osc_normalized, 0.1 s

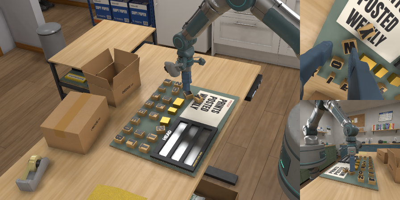R 554 -360 63, 0 0 -100, 0 100 0, 40. Base. Camera 362 856 982, 23 -75 -62, -97 -21 -10

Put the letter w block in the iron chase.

[-0.012, -0.005, 0.003, 0.002, -0.002, 0.276, 0.12, 0.000, 0.000, 0.000]
